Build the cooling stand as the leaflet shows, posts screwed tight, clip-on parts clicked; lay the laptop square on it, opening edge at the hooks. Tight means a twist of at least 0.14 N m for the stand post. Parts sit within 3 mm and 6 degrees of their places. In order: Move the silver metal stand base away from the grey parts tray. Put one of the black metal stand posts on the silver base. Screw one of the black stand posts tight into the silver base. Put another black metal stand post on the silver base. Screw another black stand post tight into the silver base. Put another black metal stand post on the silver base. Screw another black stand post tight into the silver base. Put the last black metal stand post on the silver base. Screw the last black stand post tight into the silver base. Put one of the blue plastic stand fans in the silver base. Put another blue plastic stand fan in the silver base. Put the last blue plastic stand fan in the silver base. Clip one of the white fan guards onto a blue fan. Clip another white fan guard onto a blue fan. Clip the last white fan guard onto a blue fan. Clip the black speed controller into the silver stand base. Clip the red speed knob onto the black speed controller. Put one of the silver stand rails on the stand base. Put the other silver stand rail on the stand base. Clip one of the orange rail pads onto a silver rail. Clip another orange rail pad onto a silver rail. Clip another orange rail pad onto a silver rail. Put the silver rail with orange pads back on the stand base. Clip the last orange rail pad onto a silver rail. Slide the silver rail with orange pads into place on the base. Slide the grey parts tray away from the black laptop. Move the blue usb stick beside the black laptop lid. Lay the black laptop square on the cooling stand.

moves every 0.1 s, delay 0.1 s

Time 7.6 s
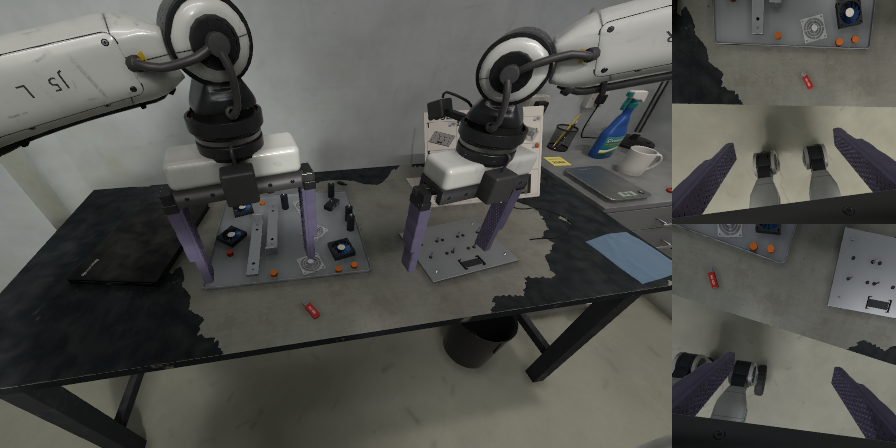C540 R542583328500600500595500532128e601493287 L472576316500600500595500532128e412521272 E481540

hold
B500500496
B500500485
B500500471
R501500500 L501500500 B500500457
B500500446
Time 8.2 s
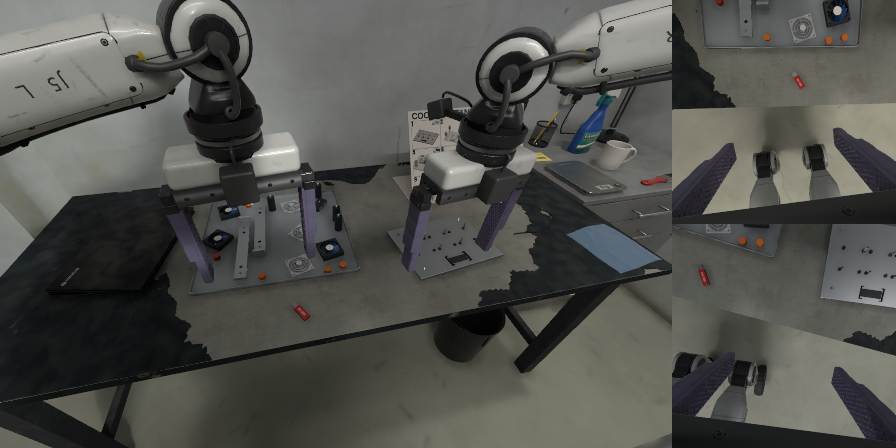C540 R542583328500600500595500532128e602493287 L472576316500600500595500532128e412521272 E481540

R501500499 L501500500 B500500437
R501500499 L501500500 B499500432
R501500500 L501500500 B499500430
B500500431
B500500434
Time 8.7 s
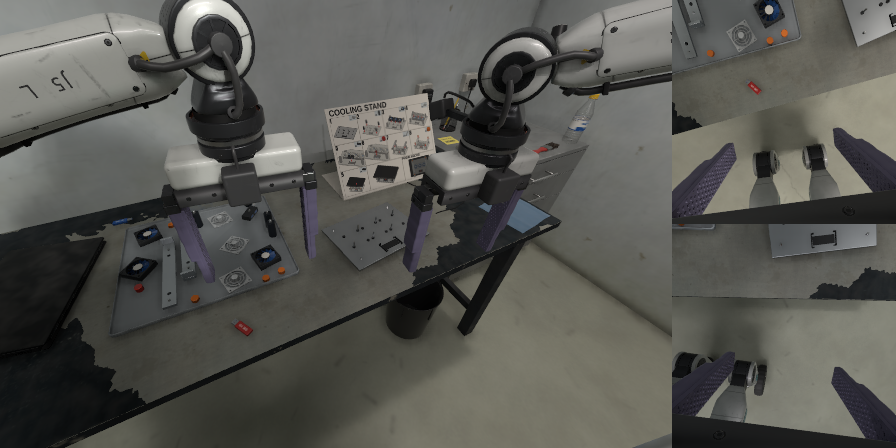C540 R543583327500600500595500532128e602494287 L472576316500600500595500532128e413521273 E481540

B500500441
B500500451
B500500463
R499500500 L499500500 B500500477
R499500500 B500500491
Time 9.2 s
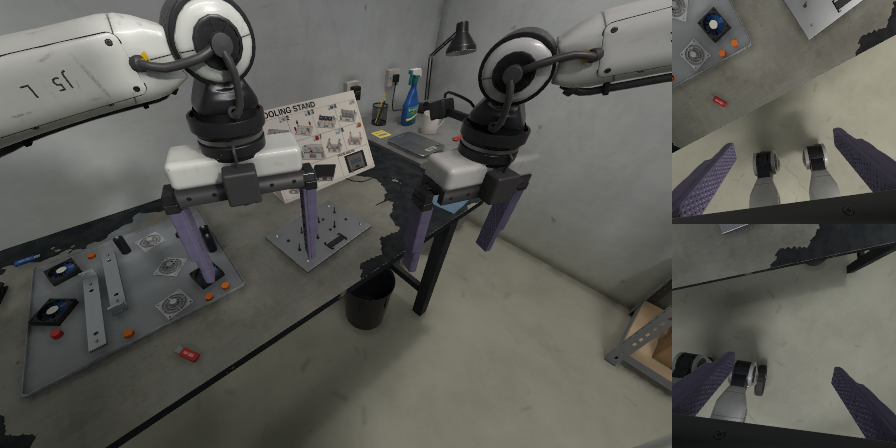C540 R543583327500600500595500532128e602494286 L472576316500600500595500532128e413521272 E481540

R498500500 L498500500 B507500496
B519500493
B532500488
B543499483
B552499479
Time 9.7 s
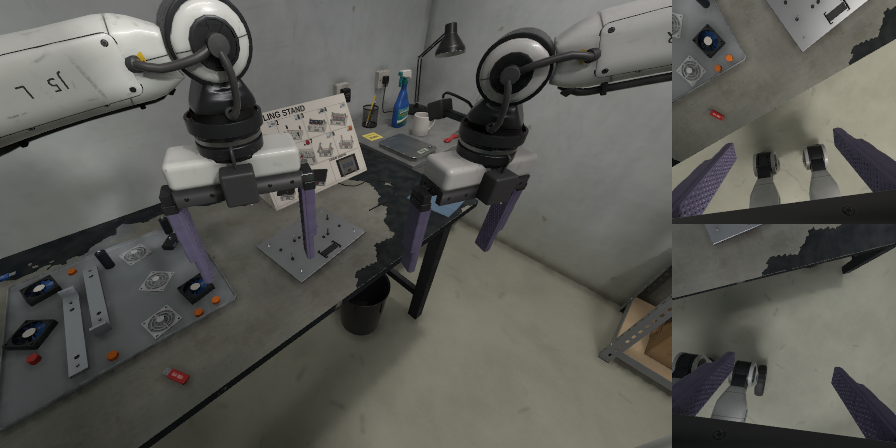C540 R542583328500600500595500532128e601494287 L472576317500600500595500532128e412521273 E481540

B558499476
B560499475
L501500500 B559498475
R501500500 B556498477
B549499480
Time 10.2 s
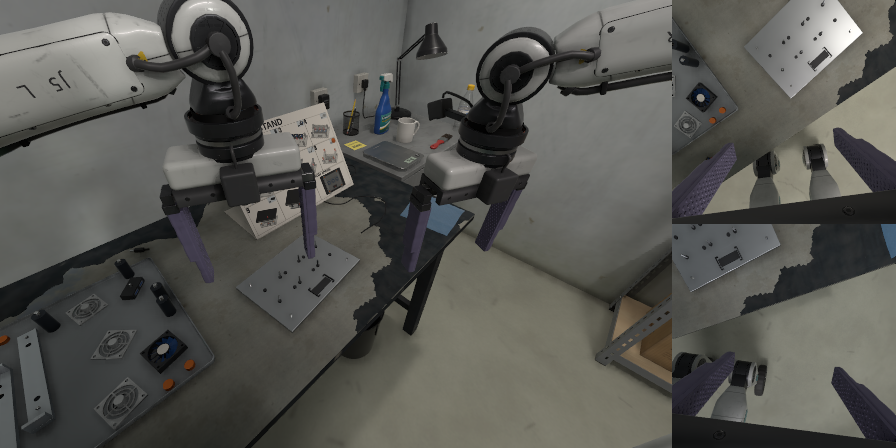C540 R542583328500600500595500532128e601494287 L472576316500600500595500532128e412521272 E481540

B540500483
L499499499 B529500488
R500499499 B517500493
hold
hold
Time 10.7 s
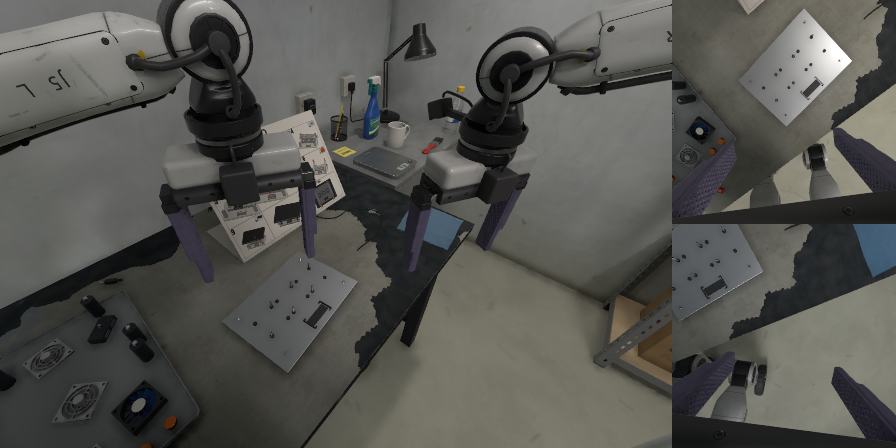C540 R542583328500600500595500532128e601493286 L472576316500600500595500532128e413521272 E481540

B500500500
R500504500e500504500 L500504500e500504500
R500511501e500511500 L500511501e500511500
R500518500e500518500 L500518500e500518500
R500523500e500521501 L500523500e500522500
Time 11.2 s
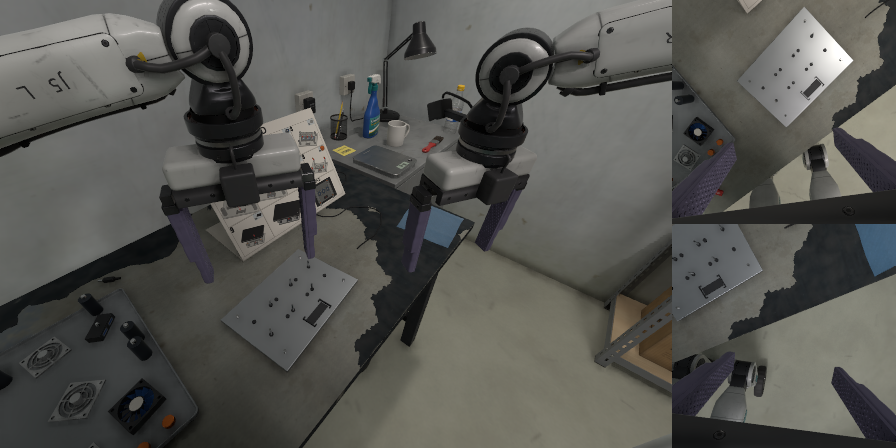C540 R542584328500600500595500532128e601494287 L472576316500600500595500532128e412521272 E481540

R500526500e500522502 L500526500e499523500
R500523500e500520501 L500523500e500521500
R500520500e500519500 L500520500e500520500
R500518500e500519500 L500518500e500519500
R500516500e500518499 L500516500e501517500
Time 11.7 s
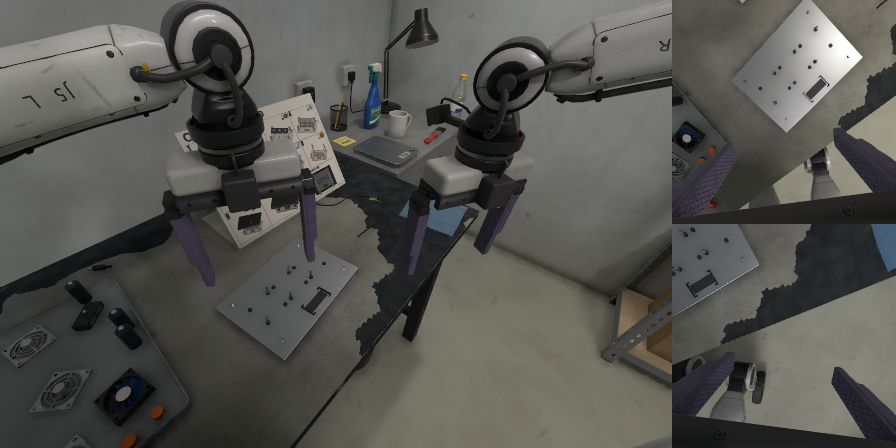C540 R542585328500600500595500532128e601494287 L472578316500600500595500532128e412522272 E481540

R500510500e501515498 L500510500e501513500
Re500507498
hold
hold
hold
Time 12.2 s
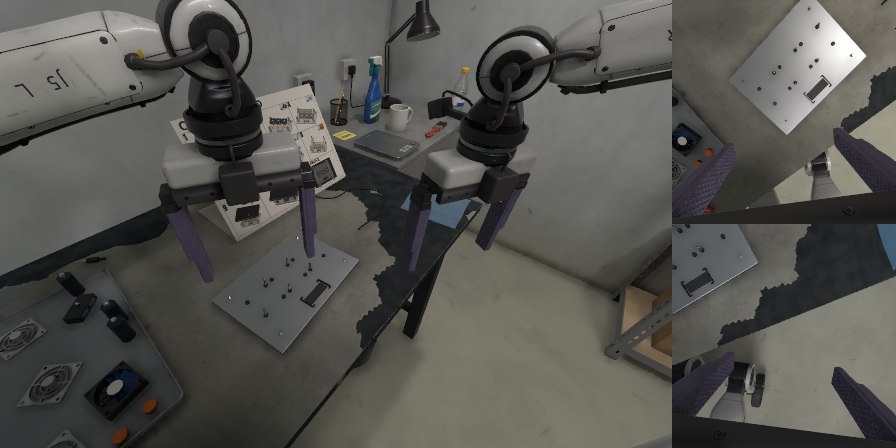C540 R542583328500600500595500532128e601493287 L472576316500600500595500532128e412521272 E481540

hold
R500500500 L500500500 E508503
E532511
E564523
E591533
E603537
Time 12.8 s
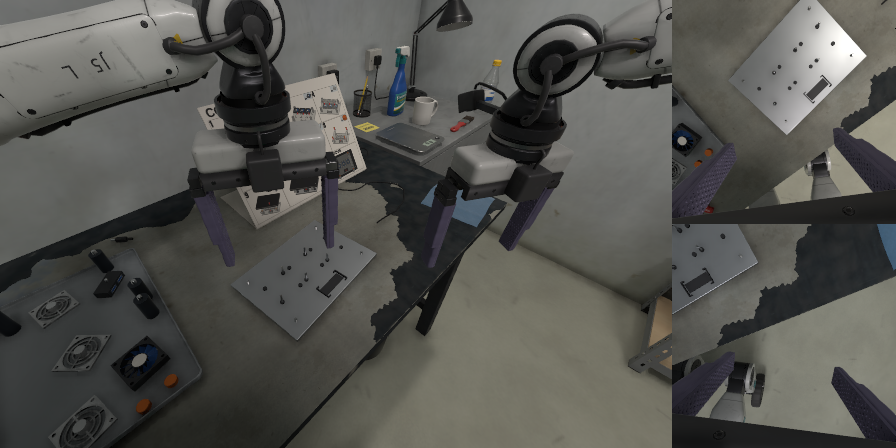C543 R559582319500600500599500516128e610492269 L487575320500600500599500516128e421520287 E491543

E595533
E567523
hold
hold
hold
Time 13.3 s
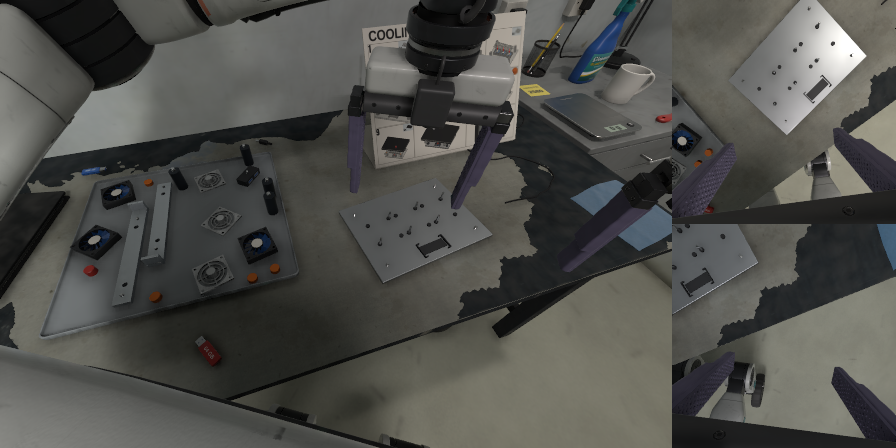C551 R589579291500600500597500476128e617489224 L524572319500600500597500476128e450517314 E514551

hold
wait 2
L501500502500499500463
L506501510499492500500
L513502520497484501500
L517504525496477501500
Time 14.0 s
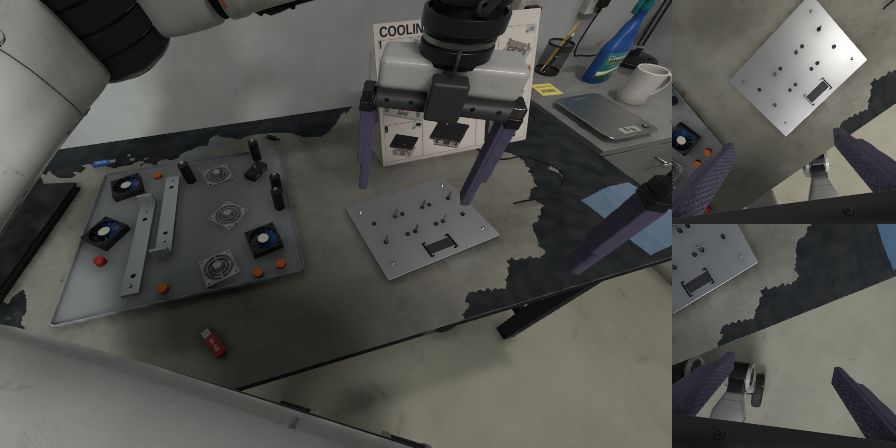C551 R590579290500600500597500475128e617489223 L527572322500600499599500484126e455517314 E515552

L518507526496472500500
L517510524495469499500
L516513522495469498500
L514517519496469497500
L513520517497468497500
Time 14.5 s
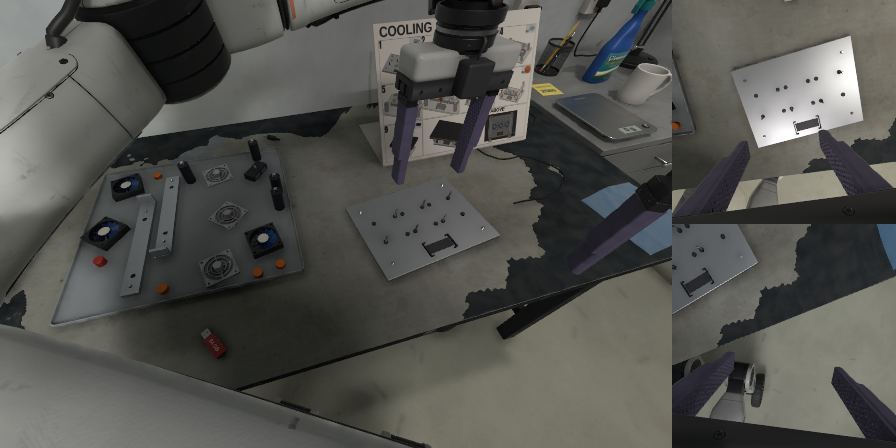C551 R590579290500600500597500475128e617489223 L536577335504599488592501538091e466522312 E515552

L511522515497468497500
L510525512497469496500
L508530510497470495500
L507532508497471496500
L505528505498478497500
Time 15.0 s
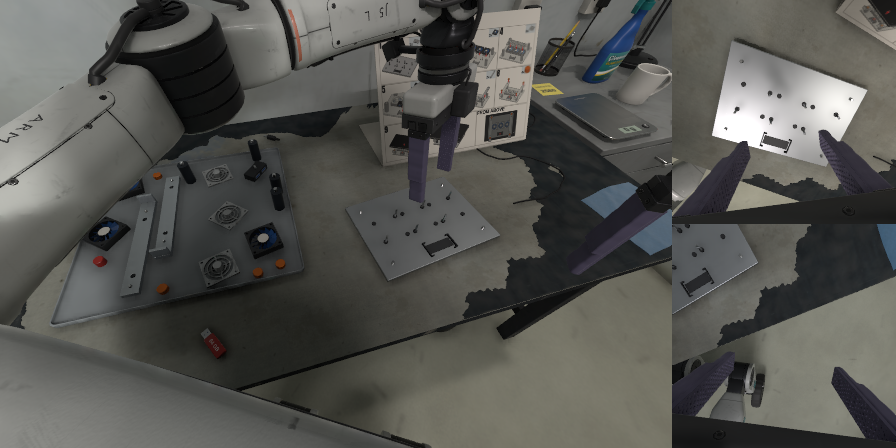C551 R590579290500600500597500475128e617489223 L541592342518598488554500584091e463531314 E515552

L502522502499486497500
L500512501500493498500
L500503501
L501500499500500500500
hold
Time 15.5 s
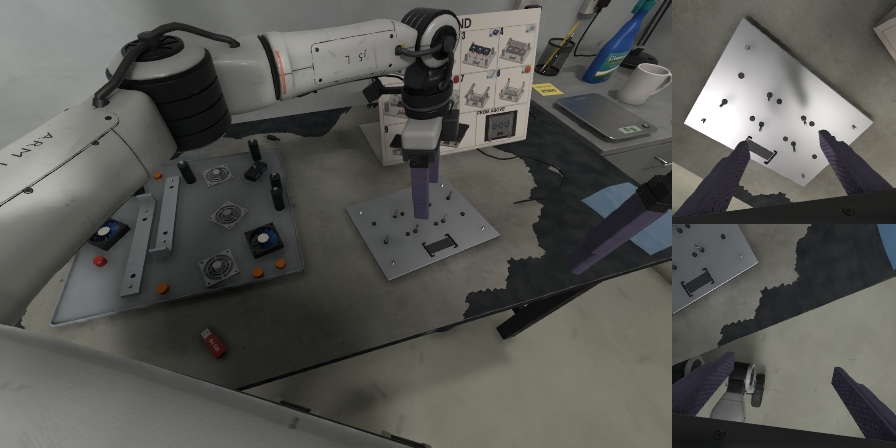C551 R590579290500600500597500475128e617489223 L542599343523597491537500593091e460535315 E515552

L500501500
L500509500
L500518500
L500523500
L500524500
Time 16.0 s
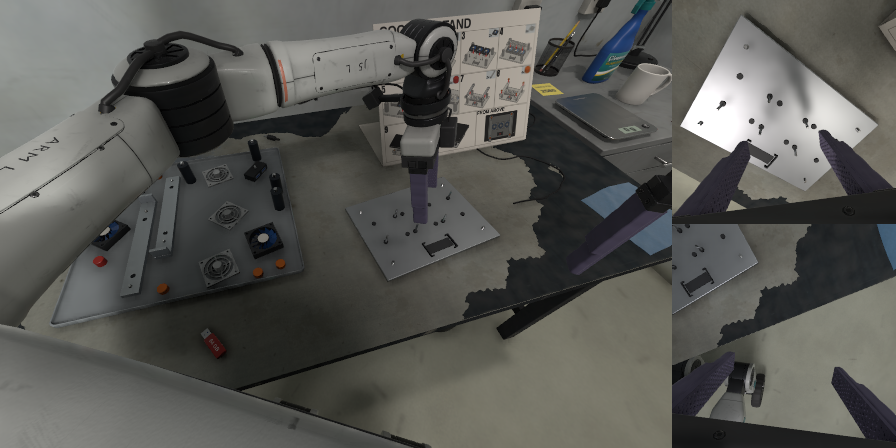C551 R590579290500600500597500475128e617489223 L542605343523597490537500593091e460538315 E515552

L500521500
L500516500
L500509500
hold
hold
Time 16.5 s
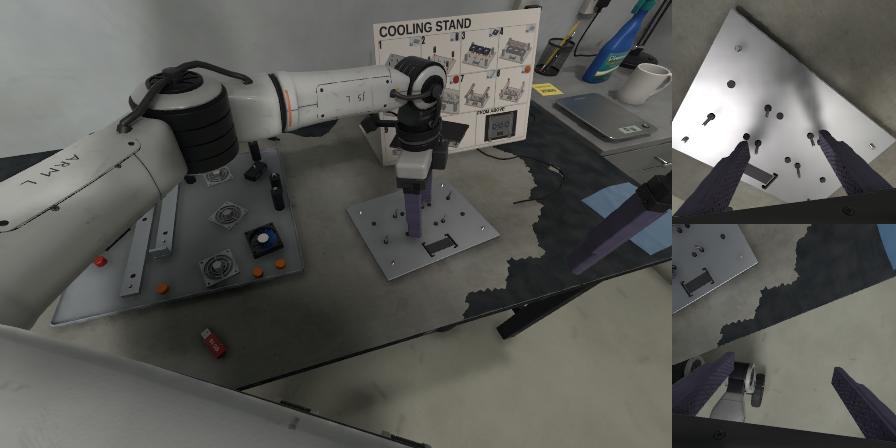C551 R590579290500600500597500475128e617489223 L542613343523597490537500593091e460542314 E515552

hold
L500500500500500500460
L500500500500500500460
L500500500500500500460
hold
L500500500500500500460
L500500500500500500490
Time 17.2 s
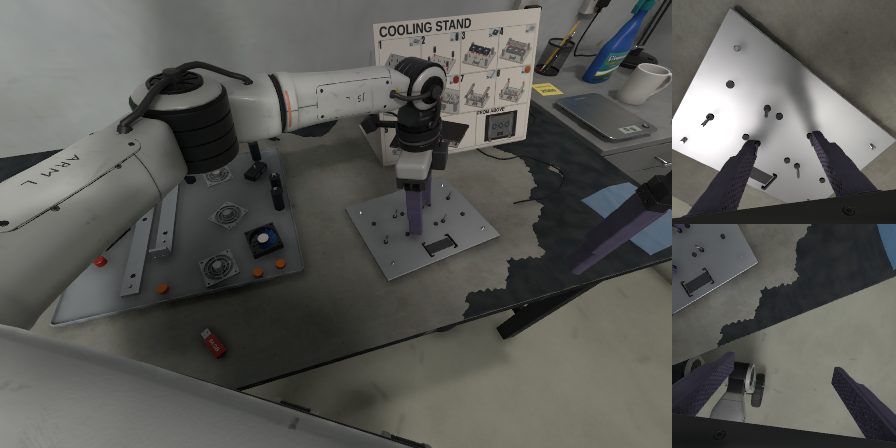C551 R590579290500600500597500475128e617489223 L542613343523597491537500593074e460542314 E515552

L500496500500500500490
L500491500500500500490
L500484500
L501479500
L501483500
L500487500
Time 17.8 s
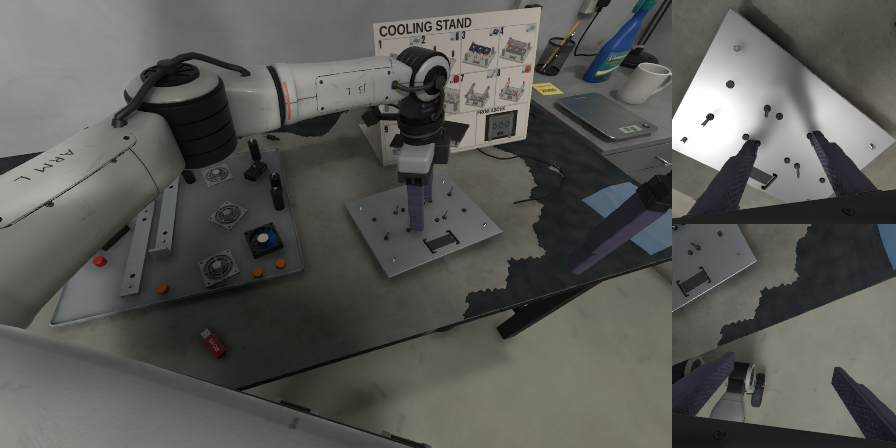C551 R590579290500600500597500475128e617489223 L542609343522597491537500593074e460539314 E515552

hold
L500494500
hold
L499491500500503499500
L499481499500509499500
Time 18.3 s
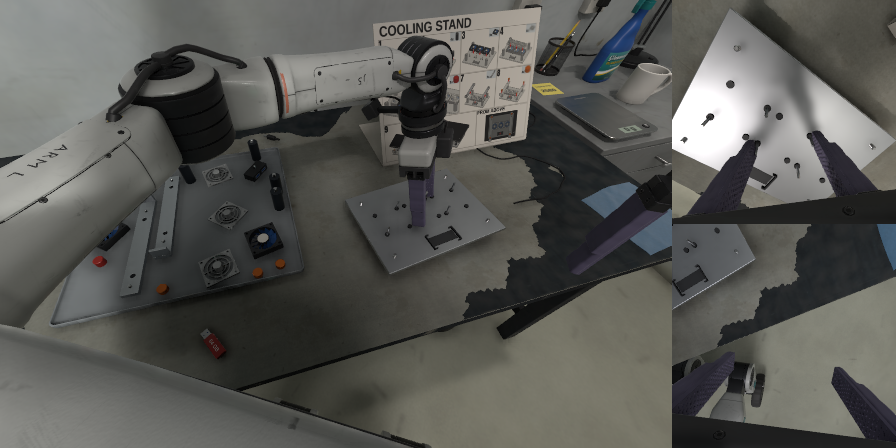C551 R590579290500600500597500475128e617489223 L542607343523597490538500592074e460538314 E515552

L496474497500515499500
L491476493500521500500
L486482491500524500500
L484488490500524500500
L484493489500524500500
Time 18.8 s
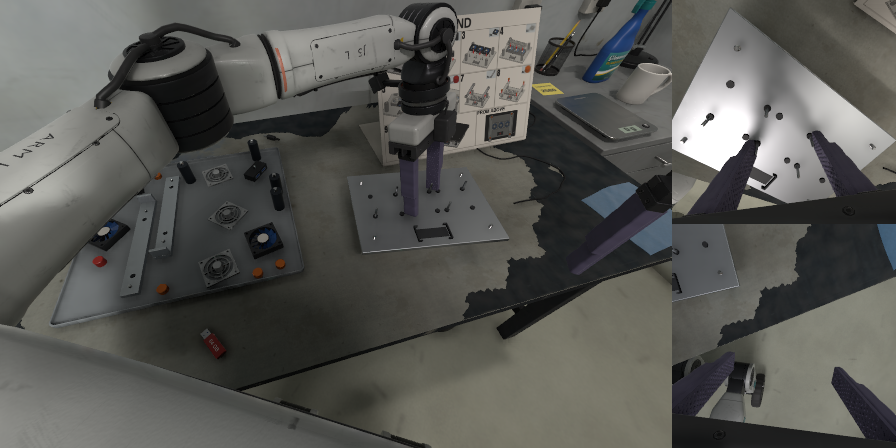C551 R590579290500600500597500475128e617489223 L537597340518597483570500572074e459534315 E515552

L484495489499524500500
L485496489499524500500
L485497490499524500500
L485496490499525500500
L485496490500524500500
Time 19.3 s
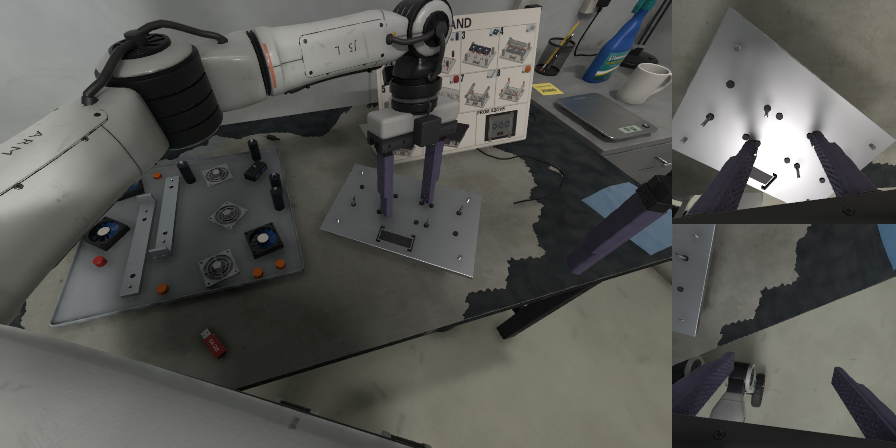C551 R590579290500600500597500475128e617489223 L529597334508597476595500530074e457535315 E515552

L486496490500524500500
L485497490500524500500
L485498489499524500500
L484499489499524501500
L485501490500524501500e496499501
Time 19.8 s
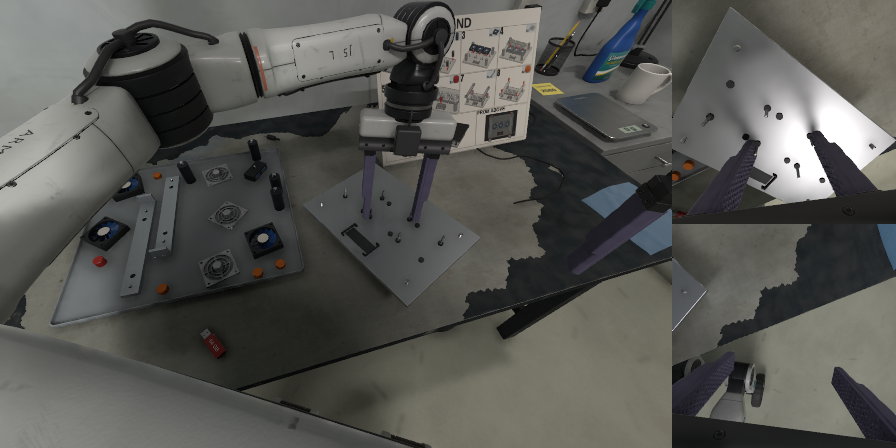C551 R590579290500600500597500475128e617489223 L520597328496597475598500482074e454535316 E515552

L485505490500524500500e494499501
L487510490499524500500e495501501
L489515492499523501500
L493516495500520501500
L497514498500514501500
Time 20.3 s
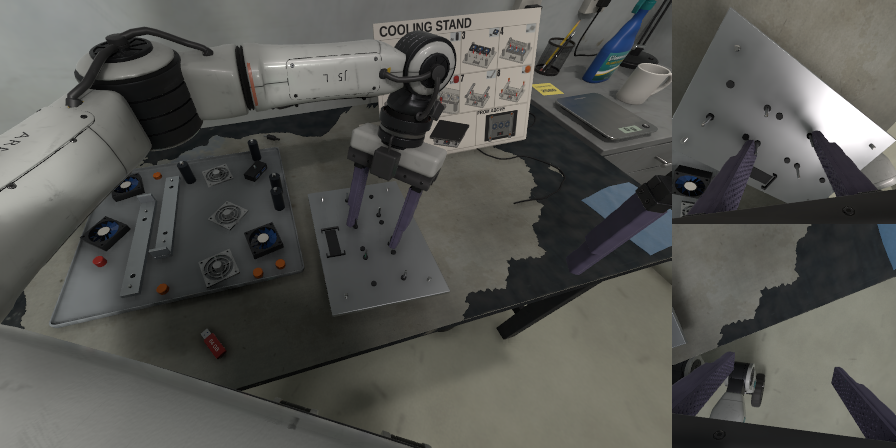C551 R590579290500600500597500475128e617489223 L513605323484597480579500438074e452537316 E515552

L499508499499508500500
hold
L500497500
hold
L500496500501500501500
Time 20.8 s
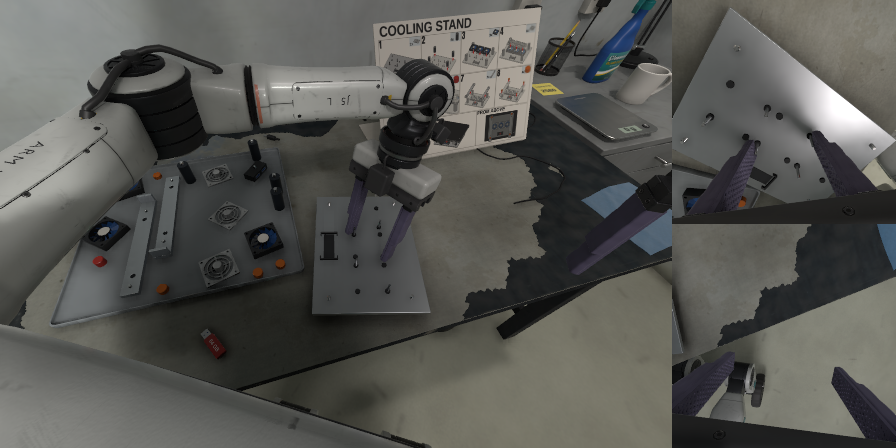C551 R590579290500600500597500475128e617489223 L513609323483597481572499430074e452539316 E515552

hold
hold
hold
L500503499
L500509499500501499500
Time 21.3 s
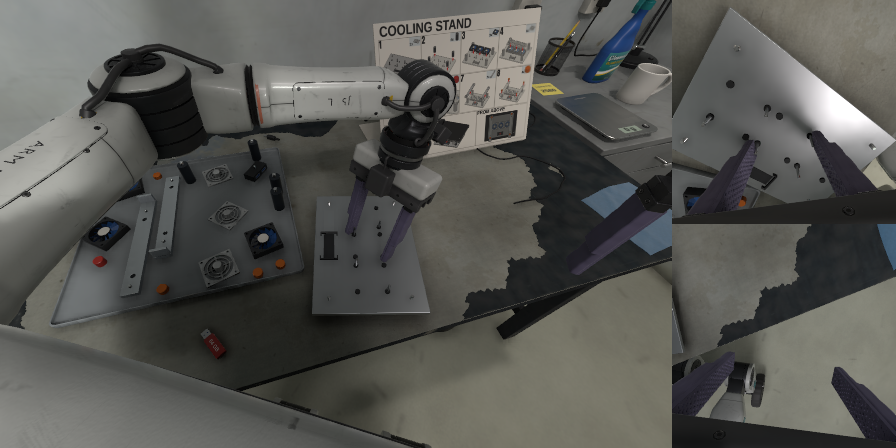C551 R590579290500600500597500475128e617489223 L513609323482597482572500430074e452539316 E515552

L500509499
L499504500
L500500500
hold
hold
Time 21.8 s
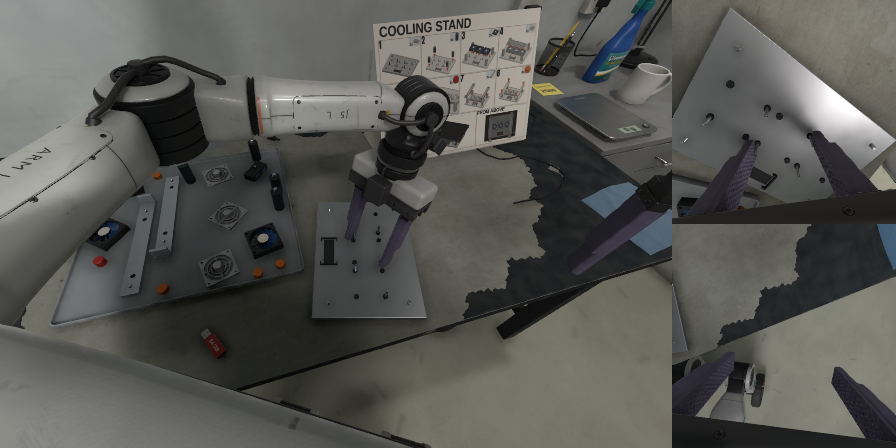C551 R590579290500600500597500475128e617489223 L513613322482597483571500430074e452541316 E515552

L500501499500500499510
hold
hold
hold
L499494500500497500500
L499480501500492499500
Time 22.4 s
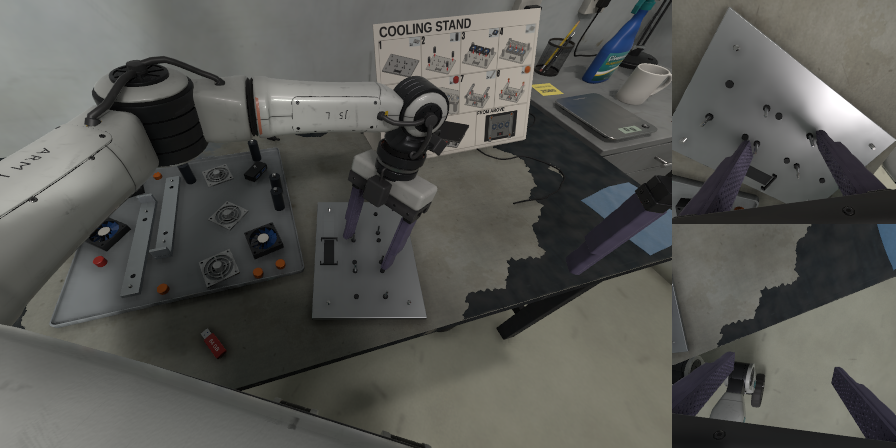C551 R590579290500600500597500475128e617489223 L513613322483597482572500430084e451541316 E515552

L495468505502485498500
L487463510503476498500
L479467514503471498500
L473478518504469499500
L470489520504468499500
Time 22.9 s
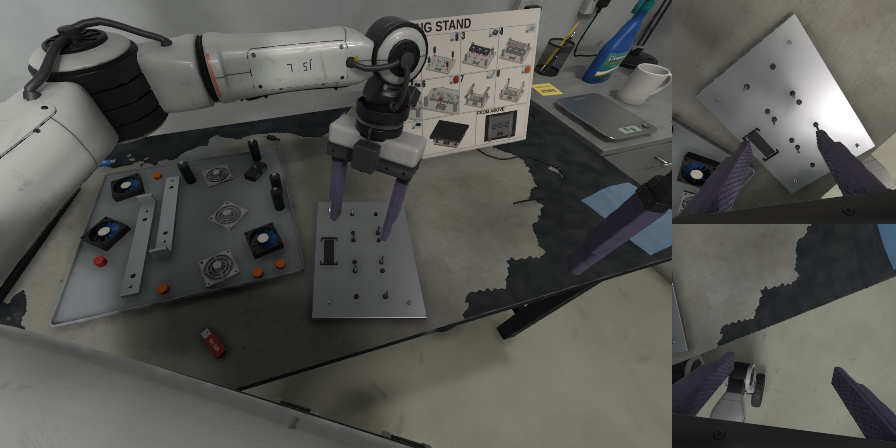C551 R590579290500600500597500475128e617489223 L506597327494598483593500464084e435533317 E515552

L469495521504468499500
L469499521505469500500
L469500521505469501500
L468500522504469502500
L466500523504469502500
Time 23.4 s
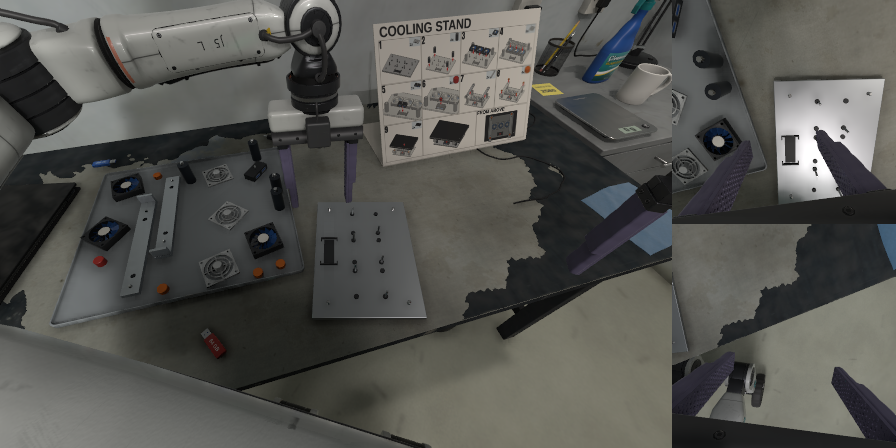C551 R590579290500600500597500475128e617489223 L488595339502600492597500525084e416532314 E515552

L464500524504469502500e475495491
L461500525504470503500
L466503522503475503500
L477509514502484502500
L488510507501492501500
